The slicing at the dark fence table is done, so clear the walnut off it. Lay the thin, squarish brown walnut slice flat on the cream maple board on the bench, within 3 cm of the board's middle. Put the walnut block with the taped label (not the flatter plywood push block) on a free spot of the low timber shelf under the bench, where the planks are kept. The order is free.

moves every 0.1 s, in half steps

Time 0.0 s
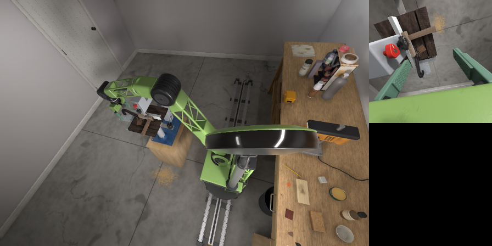C557 R348723423500600500467500405104e454636384

R500500500500500500496
R492508497500496500500
R477522490500488498493
R463540485500478496500
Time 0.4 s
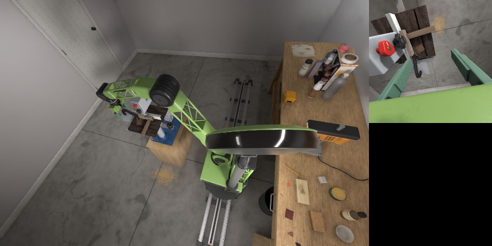C557 R346725422501600500471500404095e452637384

R455554481500472494495
R457556485502468494500
R463556491503464492496
R472552496503462492500
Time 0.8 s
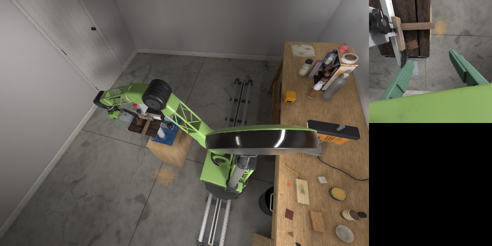C557 R336738418507600502498502400086e440643385

R474550500504462494497
R480544505506462494500
R486540507505462492500
R489540509505464492500
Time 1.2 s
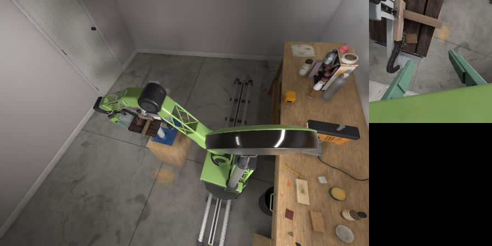C557 R332747420511599508527505404083e432648385

R491538511508464493495
R495534514508462493500
R497532516507462491500
R497534518507464491500
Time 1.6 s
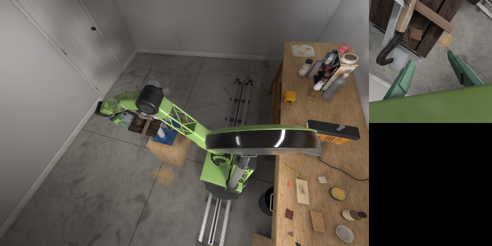C557 R331754422513598515549507413078e428651385

R499534516508464493496
R501528518508464493500
R501528520508464493500
R501530520507462491500
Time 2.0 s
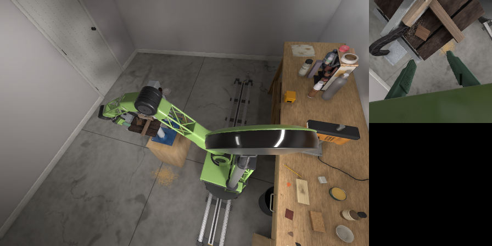C557 R331762427512596525574508433074e425653385

R503526520507462491497
R504526522508464493500
R506526522508464493500
R506524524510464493500
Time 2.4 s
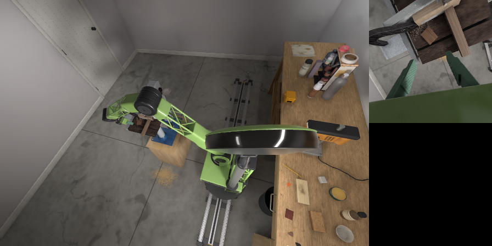C557 R332767431510594533590506456071e425653385

R506526524510462493497
R508526526508462493500
R508526526508464493500
R508524524510466493500
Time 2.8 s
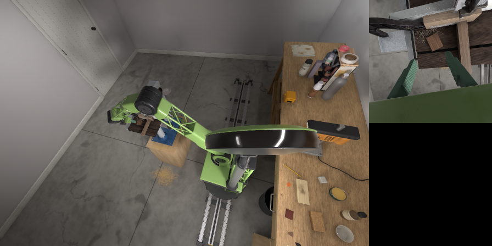C557 R334773437504591541598503483068e425653386

R506522522508468493500
R507518518506474496500
R505514514504482496500
R502508506504490498500
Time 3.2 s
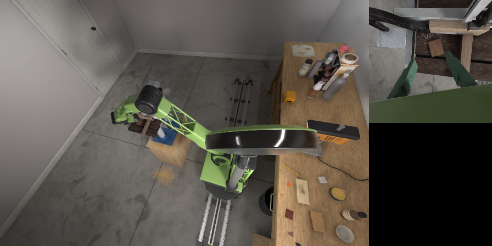C557 R335776440500589545600500499068e426653387

hold
hold
hold
R500502502500500500496
R507514510
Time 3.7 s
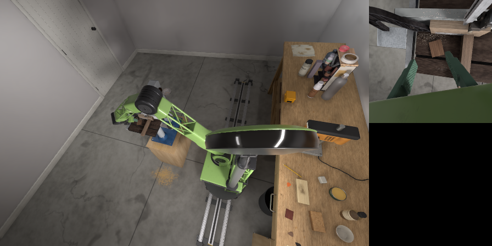C557 R335777440500589546600500501068e426653386

R512530521500500500493
R518546531
R521558537
R516560533
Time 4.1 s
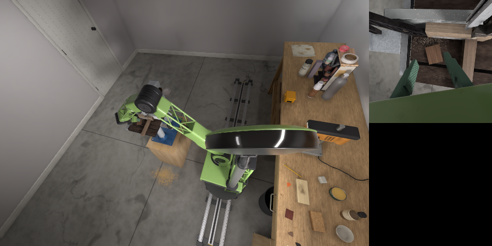C557 R338784445500589546600500501060e423655391

R510556521500498500497
R503544512
R502534506500500500485
R500522504
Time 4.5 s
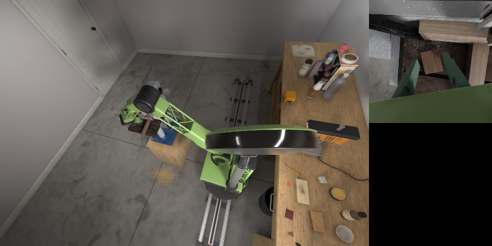C557 R339796450499589546600500501050e419659394

R500510502
hold
hold
R500504502500500500490
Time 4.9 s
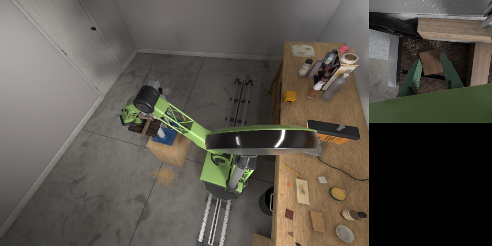C557 R339797450499589546600500501044e419660395

R500504502500500500490
R500504502500500500490
hold
hold
hold
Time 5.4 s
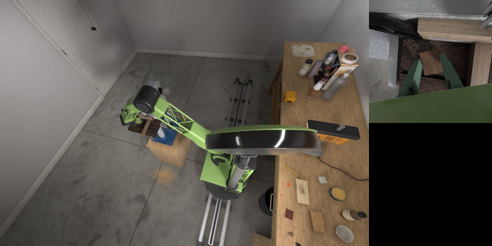C557 R339797450499589546600500501043e419660395

R496484498
R490462495
R477442480500506500500
R463440465500512500500
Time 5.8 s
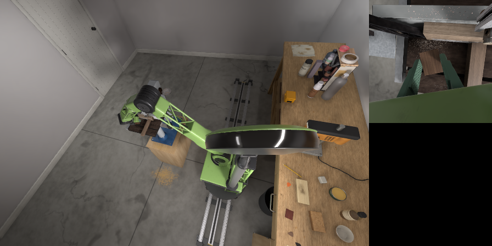C557 R337790448500589546600500500043e420658392

R450468441500522498500
R443500426500530500500
R438524418500536500500
R442528416500538500500
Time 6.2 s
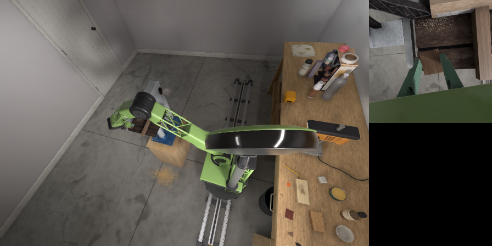C557 R325787433509589545598500479043e411664385

R440528416500536500500
R440530414500536500500
R442530414500536500500
R442530416500536500500
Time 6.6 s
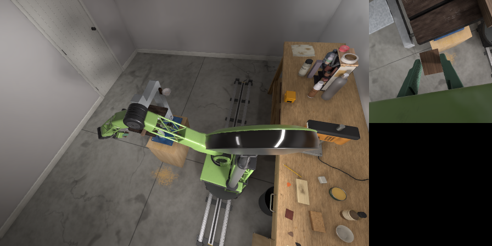C557 R314792417520589541590500456043e397676376

R446528424498534500500
R453524433498528500500
R464518450500522500500
R476512466500514500500
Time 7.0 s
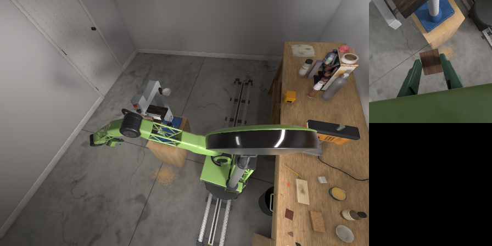C557 R303798401530589535576500435043e386689370

R489506483
R498502496500502500500
hold
hold
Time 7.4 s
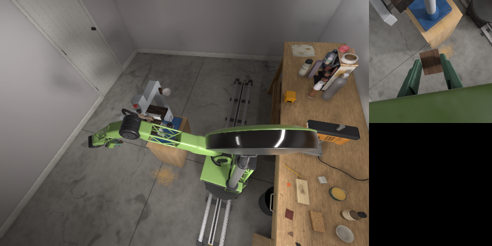C557 R301799399531589534574500433043e385691369

hold
B500499503
B500497508
B500494514
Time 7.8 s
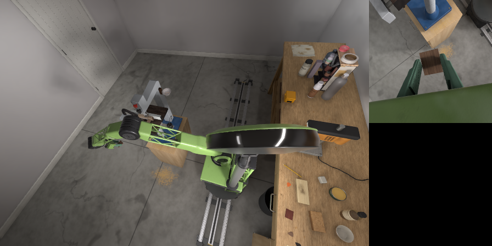C557 R301799396530589534575500434043e385691368

B500491519
B500488525
B499485531
B499482536
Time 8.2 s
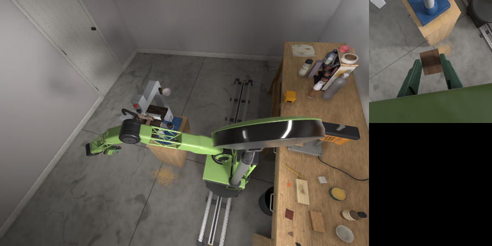C557 R300799382527589537580500441043e386691362

B499478541
B497475546
B495472551
R500498498 B494469556
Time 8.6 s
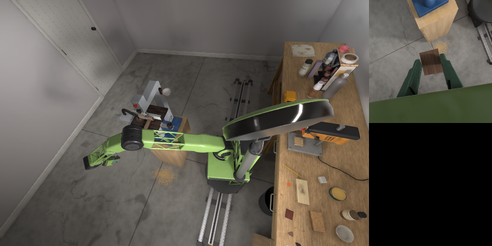C557 R303799358522589540588500453043e390691351

B493465560
B490461564
B486458568
B483455572
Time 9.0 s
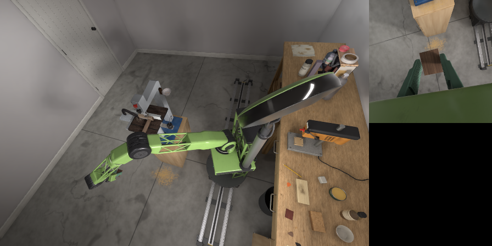C557 R314799332515589543595500468043e402691338

B480452575
B476450577
B471449580
B466449582
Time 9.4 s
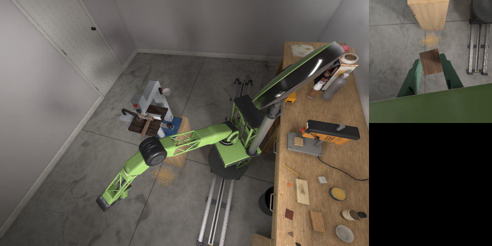C557 R344799298503589546600500494043e424691328

B462449584
B458450585
B453451586
B449454587
